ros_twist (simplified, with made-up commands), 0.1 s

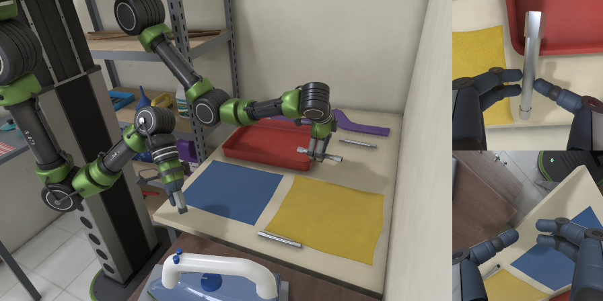R 394 -135 62, -1 0 -100, -76 64 1, 22, tips 0 -20 129, 12 19 130, -12 19 130. L 665 242 43, 0 3 -100, 13 99 3, 14, tips 0 16 129, 12 -15 130, -12 -15 130. Base. Camera 828 -572 592, -45 72 -53, 88 47 -11

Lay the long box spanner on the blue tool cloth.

right_twist: {linear: {x: 0.000, y: 0.000, z: 0.000}, angular: {x: 0.00, y: 0.00, z: 0.00}}
right_gripper: {position: 0.022}
right_thumb: {thumb_x: 0.000, thumb_y: 0.000, thumb_z: 0.000}
right_index: {index_x: 0.000, index_y: 0.000, index_z: 0.000}
right_middle: {middle_x: 0.000, middle_y: 0.000, middle_z: 0.000}
left_twist: {linear: {x: -0.173, y: -0.117, z: 0.008}, angular: {x: -0.01, y: 0.03, z: -1.27}}
left_gripper: {position: 0.000}
left_thumb: {thumb_x: 0.000, thumb_y: 0.000, thumb_z: 0.000}
left_index: {index_x: 0.000, index_y: 0.000, index_z: 0.000}
left_middle: {middle_x: 0.000, middle_y: 0.000, middle_z: 0.000}
cmd_vel: {linear: {x: 0.000, y: 0.000}, angular: {z: 0.00}}
